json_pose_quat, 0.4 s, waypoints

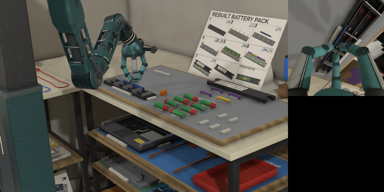R 435 167 68, 3 3 -100, -100 2 -3, 17, tips 0 -17 152, 15 9 153, -15 9 152. Base. Camera -549 -1343 594, 53 79 -32, 81 -58 -6
{"arm": {"position": [0.435, 0.167, 0.068], "rotation": [0.020, -0.701, 0.713, 0.001], "gripper": 0.017, "thumb": [0.000, -0.017, 0.152], "index": [0.015, 0.009, 0.153], "middle": [-0.015, 0.009, 0.152]}, "base": [0.000, 0.000, 0.000]}

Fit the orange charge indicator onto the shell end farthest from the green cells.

{"arm": {"position": [0.435, 0.168, 0.175], "index": [0.015, 0.008, 0.152]}}
